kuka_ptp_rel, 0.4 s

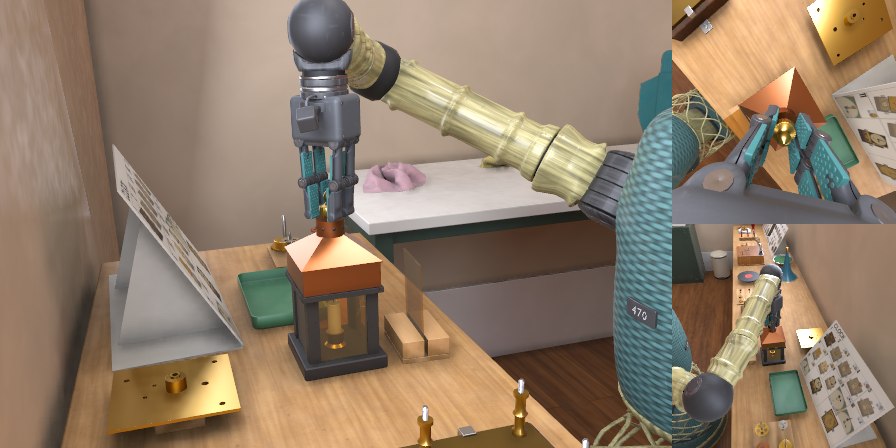R joints 121 41 86 107 -62 -98 -153, 637 -105 232, 0 1 -100, 65 -76 -1, 24. Torso joints 414. Camera 846 747 462, -24 -93 -28, -97 26 -4

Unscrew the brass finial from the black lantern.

PTP_REL {A1 0.02, A2 -0.06, A3 -0.05, A4 -0.10, A5 0.08, A6 0.15, A7 0.18}
GRIP(37.5)
